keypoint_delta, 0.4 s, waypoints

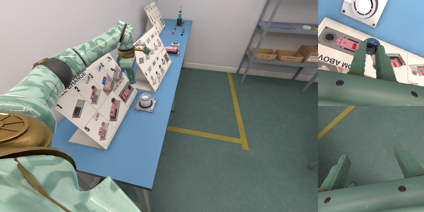R 510 244 224, 29 89 36, 77 0 -63, 74. L -131 394 590, 3 100 -1, -4 0 -100, 17. Base. Head 40 44. Camera 585, 0 70 72, 100 0 0

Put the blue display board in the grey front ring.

R500500500 L551571525493500519498500485 B500500500
